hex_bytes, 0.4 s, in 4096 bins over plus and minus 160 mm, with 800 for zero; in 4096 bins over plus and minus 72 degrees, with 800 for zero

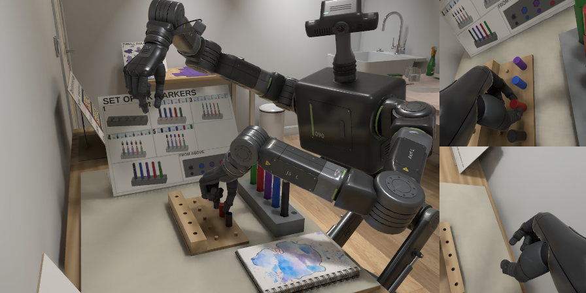R -163 222 877, 0 100 0, -46 0 -89, 17, tips 15 25 124, 15 69 126, 6 44 74, -10 40 66, -21 39 60. L -2 486 869, 0 100 0, 70 0 -72, 2, tips 15 -35 124, 16 -60 125, 7 -44 70, -10 -41 62, -21 -39 56. Base. Camera 536, -1 35 94, 100 2 0

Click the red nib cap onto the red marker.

800800800800800800D3180080080080080080080080080080080080080080080081980A71C7FF8037F2FFF8008008008008008008017FE7E07F48007E07FA8037ED800800800
